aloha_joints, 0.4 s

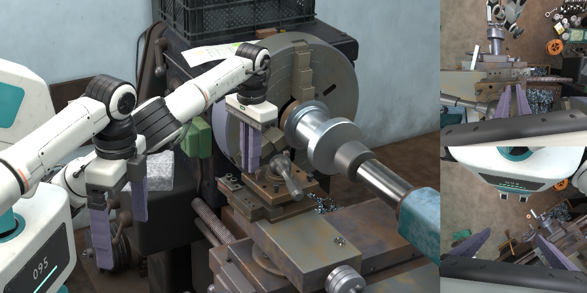R joints 153 3 -102 73 -28 103 -110, 304 28 383, 0 0 -100, 0 100 0, 128. L joints 133 -6 99 80 47 94 162, 384 510 266, 0 0 -100, -81 58 0, 14. Torso joints 378. Camera 785 -868 1113, -28 83 -49, 95 32 -1
[2.322, -0.101, 1.734, 1.402, 0.824, 1.635, 2.829, 0.11, 2.669, 0.058, -1.780, 1.268, -0.487, 1.796, -1.924, 1.00, 0.378]

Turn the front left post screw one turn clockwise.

[2.322, -0.101, 1.733, 1.402, 0.824, 1.635, 2.829, 0.07, 2.669, 0.058, -1.780, 1.268, -0.487, 1.796, -1.924, 1.00, 0.378]
